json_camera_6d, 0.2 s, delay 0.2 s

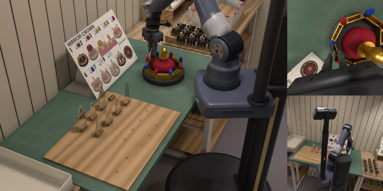R 45 -227 2049, 0 81 59, 65 44 -61, 20. Base. Camera 1119, -1 -81 -59
{"arm": {"position": [0.045, -0.227, 2.049], "rotation": [0.756, -0.385, 0.529, 0.654, 0.441, -0.615], "gripper": 0.020}, "base": [0.000, 0.000, 0.000]}

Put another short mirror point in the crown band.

{"arm": {"position": [0.041, -0.255, 2.015], "rotation": [0.756, -0.385, 0.529, 0.654, 0.441, -0.614], "gripper": 0.020}, "base": [0.000, 0.000, 0.000]}
